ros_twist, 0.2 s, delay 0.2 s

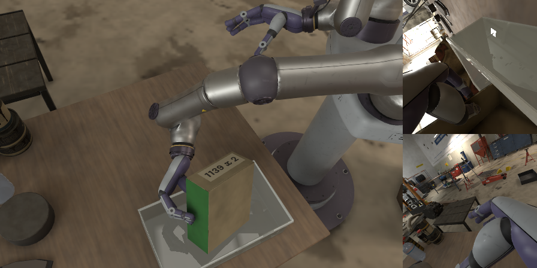R 414 75 383, 69 56 -45, 61 -79 -4, 106, tips 16 -12 136, 28 115 137, 6 116 138, -18 116 134. L 483 480 143, -66 73 -18, -75 -63 21, 0, tips 21 -44 136, 23 -61 138, 6 -53 135, -12 -54 132. Camera 480 760 933, 1 -56 -83, -99 -12 7

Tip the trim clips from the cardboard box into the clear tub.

right_twist: {linear: {x: 0.000, y: 0.000, z: 0.000}, angular: {x: 0.00, y: 0.00, z: 0.00}}
right_gripper: {position: 0.106}
right_thumb: {thumb_x: 0.000, thumb_y: 0.000, thumb_z: 0.000}
right_index: {index_x: 0.000, index_y: 0.000, index_z: 0.000}
right_middle: {middle_x: 0.000, middle_y: 0.000, middle_z: 0.000}
right_ring: {ring_x: 0.000, ring_y: 0.000, ring_z: 0.000}
left_twist: {linear: {x: 0.006, y: -0.004, z: 0.022}, angular: {x: 0.38, y: 0.33, z: -0.07}}
left_gripper: {position: 0.000}
left_thumb: {thumb_x: 0.000, thumb_y: 0.000, thumb_z: 0.000}
left_index: {index_x: 0.000, index_y: 0.005, index_z: -0.005}
left_middle: {middle_x: 0.000, middle_y: -0.003, middle_z: 0.006}
left_ring: {ring_x: 0.000, ring_y: 0.000, ring_z: 0.000}
